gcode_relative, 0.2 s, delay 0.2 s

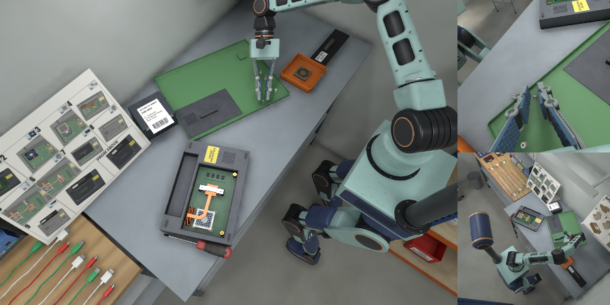R 478 -18 41, -45 55 -71, 78 63 0, 17. Base. Camera 177 574 884, 27 -36 -89, -79 -61 0

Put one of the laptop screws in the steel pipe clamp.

G91 G1 X-0.6 Y-0.6 Z-1.1 A0.2 B0.1 C0.0 S16.6
